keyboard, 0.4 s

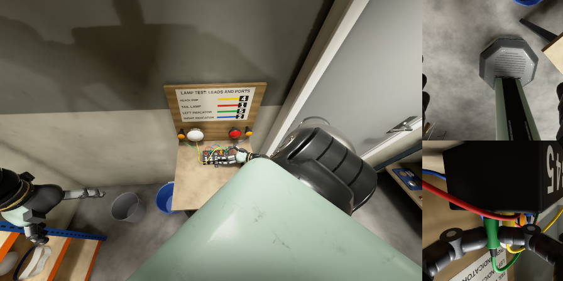R 90 742 497, -83 29 48, -50 -1 -86, 7, tips 0 -14 128, 23 77 145, 0 11 130, -23 77 146. L -404 451 89, 0 100 0, 73 0 69, 126, tips 0 76 145, 23 -74 147, 0 -74 147, -23 -74 147. Base. Head -43 52. Camera 1635, 0 79 62, 100 0 0

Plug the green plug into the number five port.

R> f2 s1 x7 thumb 0 6 -4 middle 0 -9 -7
